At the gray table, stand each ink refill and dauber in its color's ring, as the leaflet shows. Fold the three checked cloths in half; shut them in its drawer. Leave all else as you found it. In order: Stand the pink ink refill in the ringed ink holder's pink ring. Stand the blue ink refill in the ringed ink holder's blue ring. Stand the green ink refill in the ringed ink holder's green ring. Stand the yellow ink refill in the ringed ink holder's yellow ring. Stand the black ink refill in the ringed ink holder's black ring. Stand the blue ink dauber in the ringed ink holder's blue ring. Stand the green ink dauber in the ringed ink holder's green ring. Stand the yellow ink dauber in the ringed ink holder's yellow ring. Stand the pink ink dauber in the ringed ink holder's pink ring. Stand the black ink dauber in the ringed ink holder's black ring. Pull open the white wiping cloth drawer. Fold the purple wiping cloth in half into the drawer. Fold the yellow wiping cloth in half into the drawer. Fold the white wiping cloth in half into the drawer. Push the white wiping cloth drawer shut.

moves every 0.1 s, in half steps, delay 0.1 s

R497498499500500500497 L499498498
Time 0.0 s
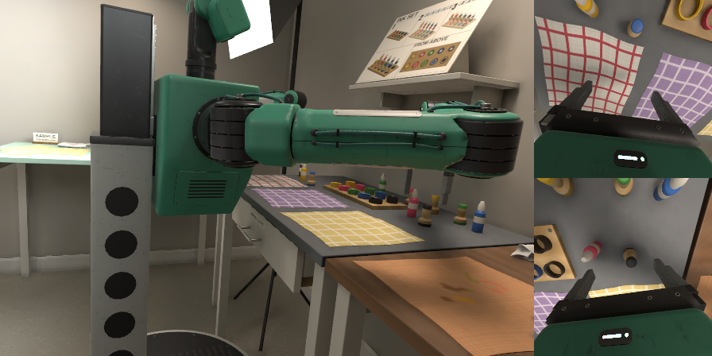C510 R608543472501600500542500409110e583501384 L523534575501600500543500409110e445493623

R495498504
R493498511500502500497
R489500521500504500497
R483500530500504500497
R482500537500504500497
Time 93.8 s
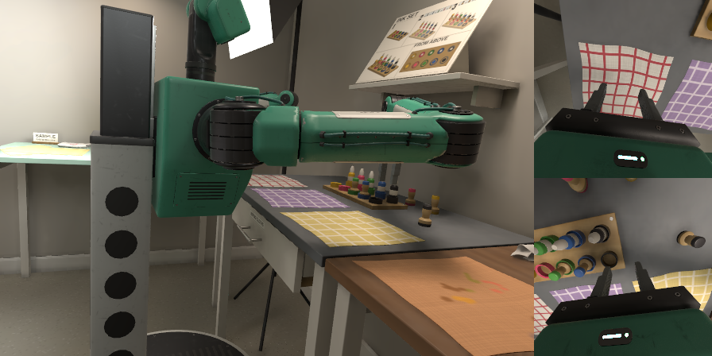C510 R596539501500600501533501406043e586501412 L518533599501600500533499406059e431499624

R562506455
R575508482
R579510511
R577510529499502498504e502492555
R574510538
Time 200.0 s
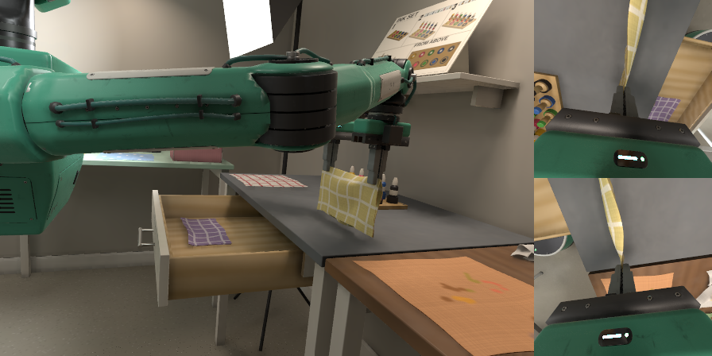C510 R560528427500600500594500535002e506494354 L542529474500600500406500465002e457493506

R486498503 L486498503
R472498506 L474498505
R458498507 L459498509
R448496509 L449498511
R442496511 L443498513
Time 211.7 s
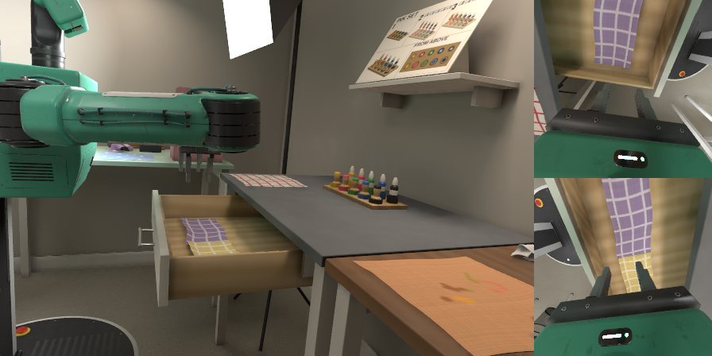C510 R453548494500600500594500534046e484502403 L437548541500600500406500467046e395504618

B500558500
B500552501
B500544501
B500535500
B500526500
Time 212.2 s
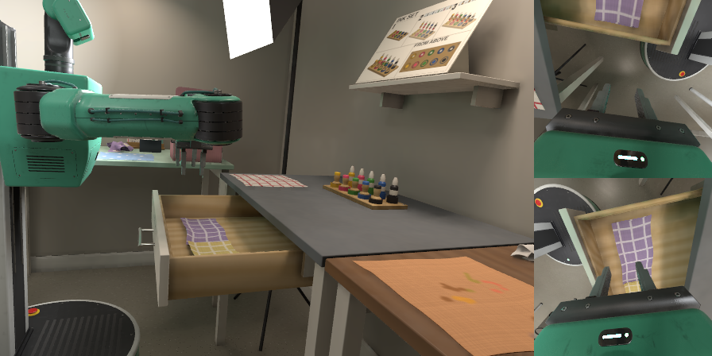C510 R444548520500600500594500534046e474502431 L427548567500600500406500466046e385504646

B500516500
hold
hold
hold
R511498507 L511498507 B500500500
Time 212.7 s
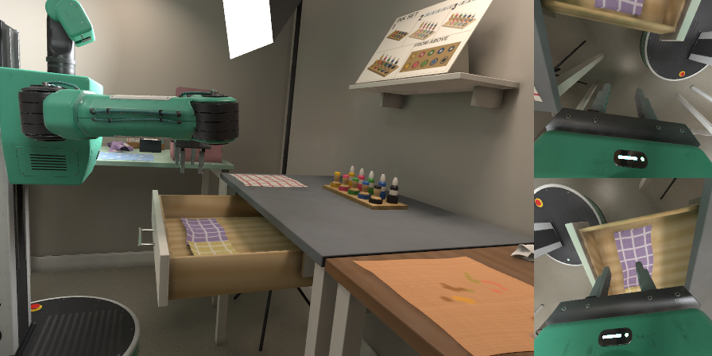C510 R442548525500600500594500534046e471502438 L425548572500600500406500466046e383504653

R523498517 L523500517
R540500526 L540500526
R553500531 L552500530
R560500535 L560500533
R561500537 L563500536
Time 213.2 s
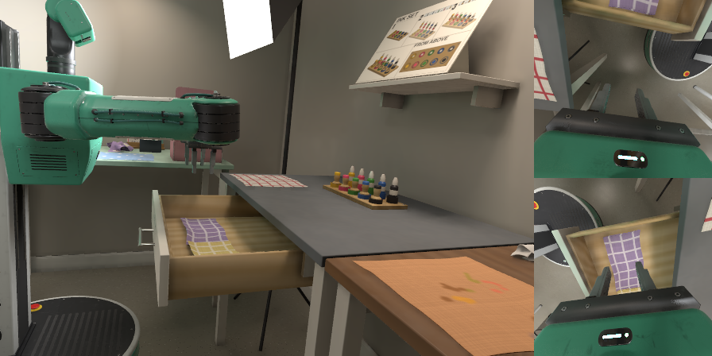C510 R450548530500600500594500534046e471502441 L433548577500600500406500466046e382505653

R562500539 L565498537
R562500539e501498532 L565498535e515500490
R564500538e501498532 L563500536e517496487
R564498538502500499503e500498534 L563500536501500497503e515496490
R564500538 L564500538
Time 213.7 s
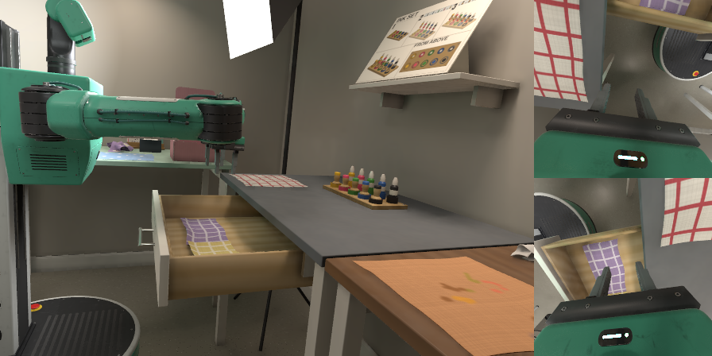C510 R468548540500600500594500534046e472502449 L451548587500600500406500467046e386505651

R564498538 L565498537
R563500536 L565498535500500500500
R562500539 L565498535
R562500539 L563500536
R564500538 L563500536
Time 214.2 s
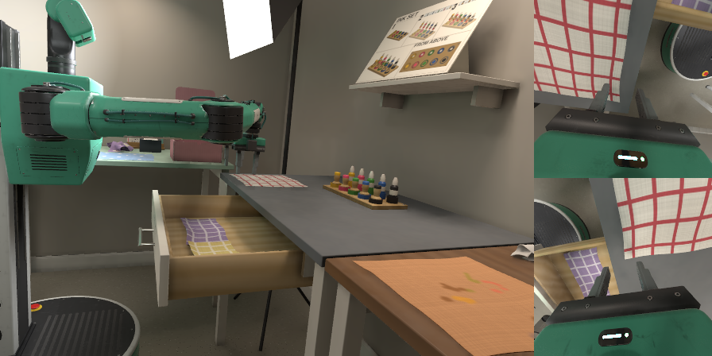C510 R487549552499600500594501534049e471503459 L470548598499600500406499467049e391505646

R563502536e492494557 L563502536e534496470
R561506537 L563506536e535498469
R561512537501502497500 L562512534
R558518536 L560518533
R554524531 L554524529
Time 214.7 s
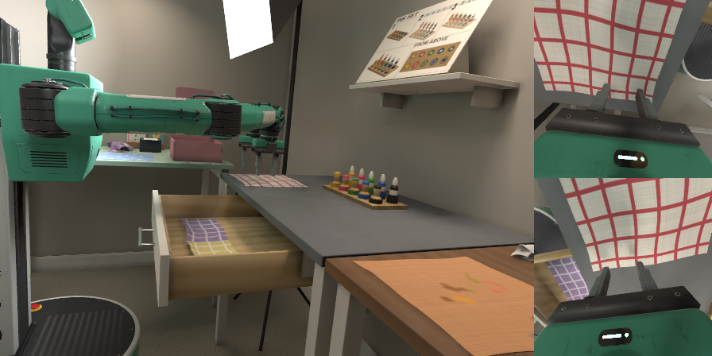C510 R504551562499600500594501533049e469501474 L487551608499600499406499467049e400505639

R547522527 L546520525
R530516518 L532514516
R519508510 L521508509
R508502503
R500500500 L502500499
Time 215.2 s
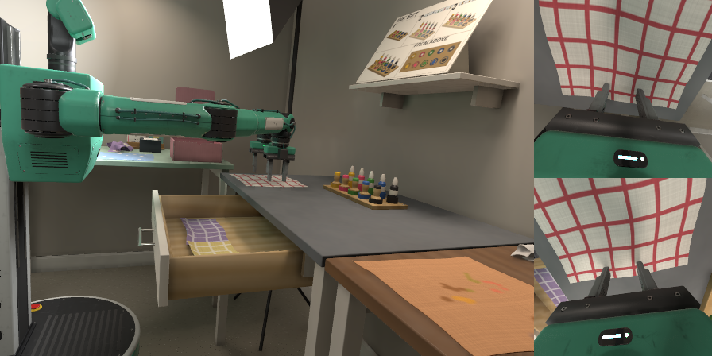C510 R514556567500600500594500533049e465504488 L497556614499600500406499466049e406507632

hold
hold
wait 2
R497502499 L497500499
R497506499 L495504498
R497508499 L495508498
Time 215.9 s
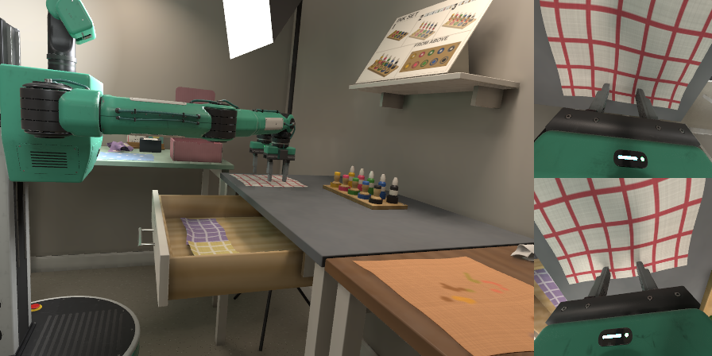C510 R514556567500600500594500533049e465504488 L497556614500600500406500467049e406507631

R497508499 L495510498
R497508499 L497508497
R497506497 L497504499
L497500499
hold
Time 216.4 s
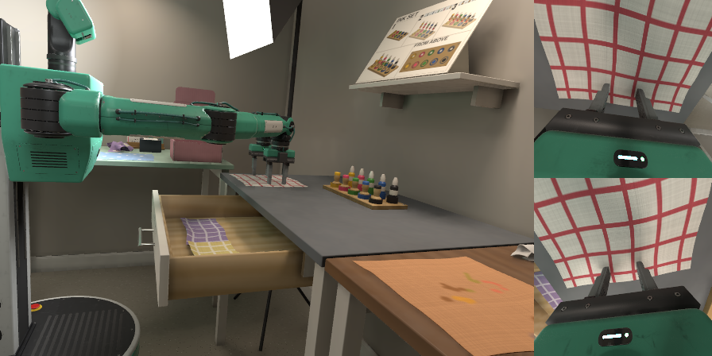C510 R514559568500600500594500533049e465505488 L497559614500600500406500467049e406508632

hold
hold
R497500499 L499500498
R497502499 L499502498
R499504498 L497504499
R499506496 L497504499
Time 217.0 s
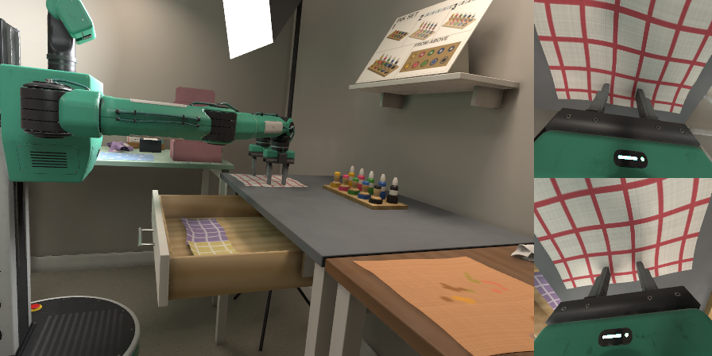C510 R514559568500600500594500533049e465506488 L497559614500600500406500467049e406509632

R499506496 L497506499
R499508496
L497506499500500500500
hold
R499506496
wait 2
R499506496498500501493 L497506499500500500493
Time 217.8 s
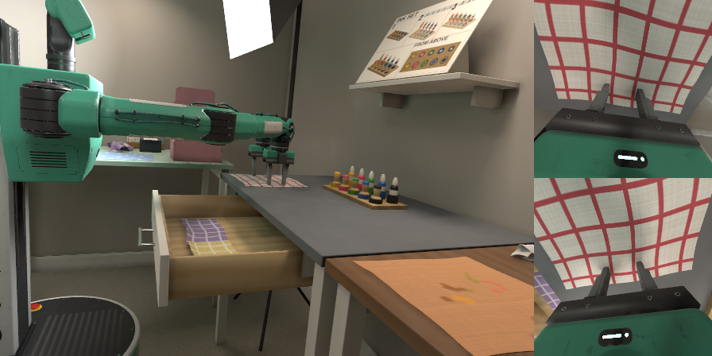C510 R514559568500600500594500533049e465506488 L497559614500600500406500467049e406509632

hold
hold
hold
R499506496501500502495 L499506498500500500495
hold
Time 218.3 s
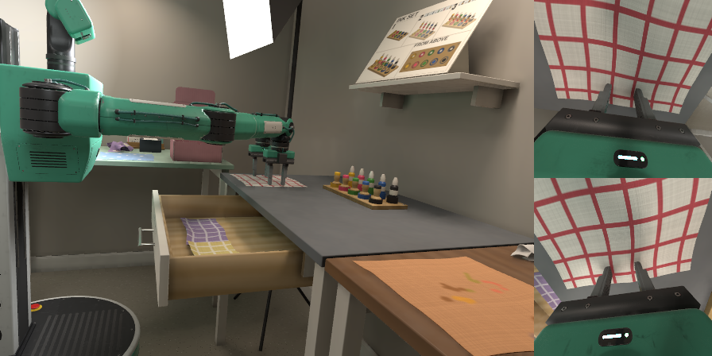C510 R514559568500600500594500533043e464506489 L496559614500600500406500467043e406509632

hold
hold
R499506496500500500494 L499506498500500500494
hold
hold
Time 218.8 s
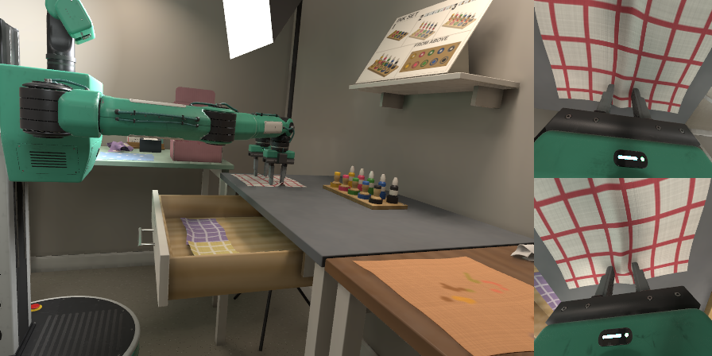C510 R514559568500600500594499534033e465506488 L496559614500600500406500467033e406509632

hold
R499506498498500501495 L497506499500500500495
hold
hold
hold
R499506496501500502494 L499506498500500500494
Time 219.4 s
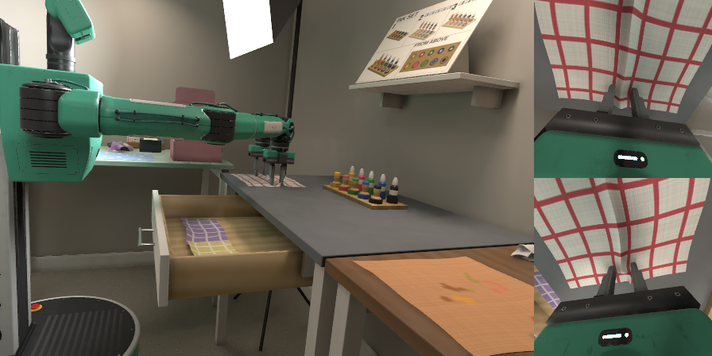C510 R514559568500600499594500533028e464506489 L496559614500600500406500467029e406509632

hold
hold
R497508497500500500500
R497506497500500500495 L500506500500500500495
hold
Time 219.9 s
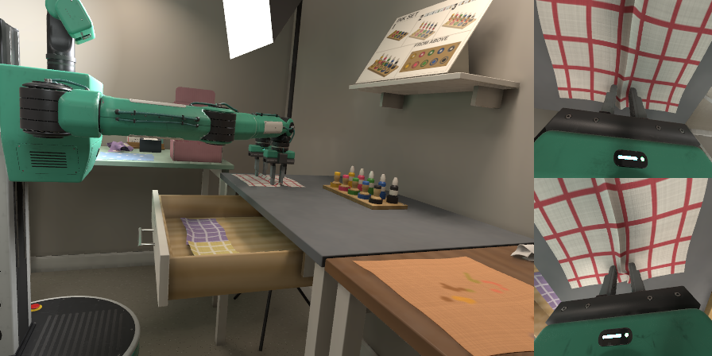C510 R514559568500600500594500534023e464506489 L496559614500600500406500467023e406509632

hold
hold
R499508498500500500494 L497506499502500499494
hold
R499506496
hold
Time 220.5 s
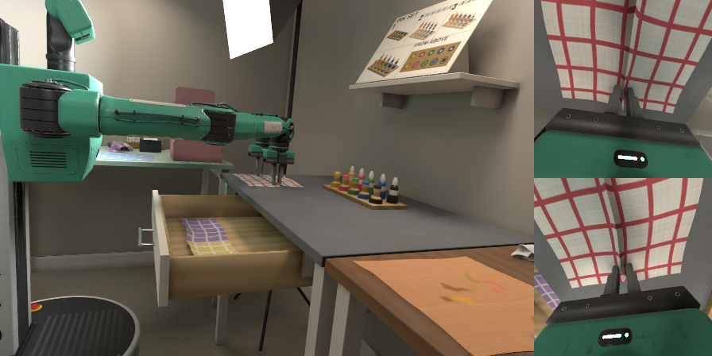C510 R514559568501600500594500534013e464506489 L496559614501600501406501467013e406509632

R499506496501500502495 L499506498500500500495
hold
L498506501500500500503
hold
R499508496500500500495 L497506499501500502495
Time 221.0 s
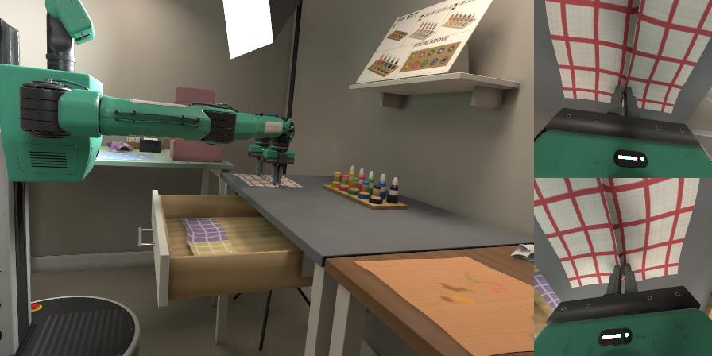C510 R514559568500600500594500534006e464506488 L496559614501600500406501467007e405509632

hold
R499506496
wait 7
R499498498500500500512
hold
hold
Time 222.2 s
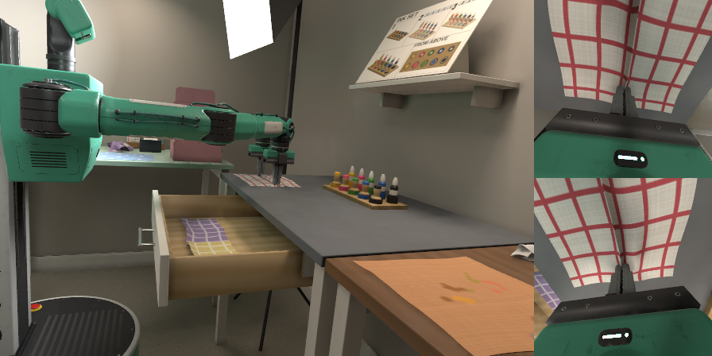C510 R514559568500600500594500534011e464506488 L497559614500600501406501467002e406509632

hold
R499500496500500500508
hold
hold
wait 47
R497500499500500500508
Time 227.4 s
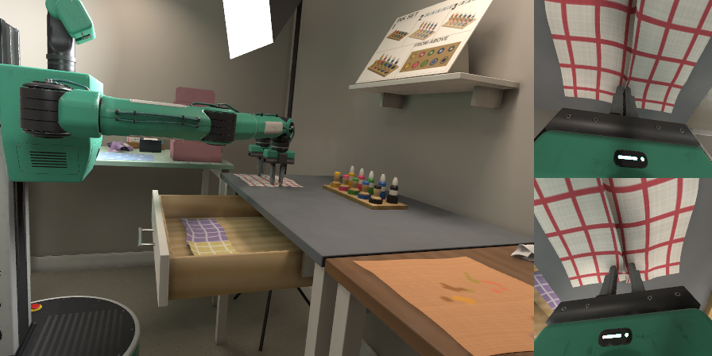C510 R514559568500600500594500534022e465506488 L497559614500600501406501467002e406509632

hold
hold
hold
R499500498500500500507
hold
